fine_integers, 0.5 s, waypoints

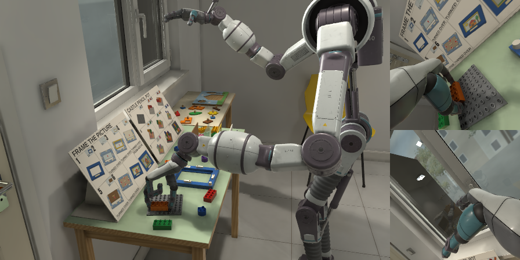R 822 -80 1347, 7 98 -21, 98 -3 19, 119, tips 21 -14 152, 30 130 154, 6 130 155. L 504 669 771, -11 34 -93, -91 -42 -4, 38, tips 20 -17 153, 21 -95 155, 9 -56 78. Camera -134 1556 1510, 44 -81 -38, -89 -46 -3
82165,-7990,134737,-13114,-14901,-12765,11900,2134,-1356,15192,2994,12957,15361,577,13025,15452,50411,66887,77119,-24343,15447,4149,3824,2000,-1721,15294,2122,-9550,15458,912,-5622,7810

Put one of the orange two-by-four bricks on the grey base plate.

82223,-7868,134789,-13122,-14916,-12759,11900,2125,-1353,15192,2996,12954,15362,572,13023,15453,50358,66996,77529,-24347,15472,4143,2327,2319,-3332,15194,2339,-7964,15261,885,-5562,7839
